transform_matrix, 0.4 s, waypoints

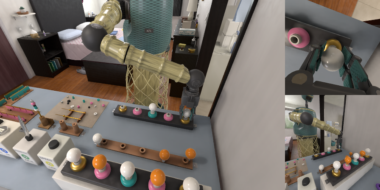R 678 195 79, 0 1 -100, 23 97 1, 41. Camera 1251 -50 656, -79 0 -61, 1 100 -1
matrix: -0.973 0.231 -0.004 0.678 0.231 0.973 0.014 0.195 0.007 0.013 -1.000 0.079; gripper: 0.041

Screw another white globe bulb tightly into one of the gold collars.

matrix: -0.469 0.883 -0.007 0.677 0.883 0.469 0.012 0.196 0.014 0.000 -1.000 0.078; gripper: 0.036
